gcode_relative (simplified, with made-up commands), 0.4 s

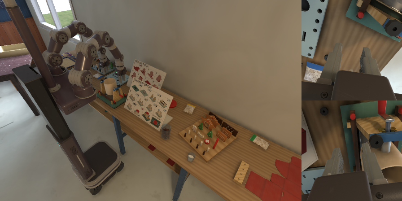R 473 -33 208, 0 0 -100, -100 -7 0, 34. L 473 215 198, 0 0 -100, -97 -25 0, 33. Base. Camera -253 -1007 993, 57 49 -65, 66 -76 0

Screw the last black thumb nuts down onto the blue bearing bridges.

T1 G91 G1 X-4.0 Y-0.2 Z2.2 A0.0 B-0.1 C0.0 S33.6
T2 G91 G1 X-3.8 Y-0.2 Z1.8 A0.0 B-0.2 C0.0 S32.5
M100 (base) 7.5 -0.4 0.0
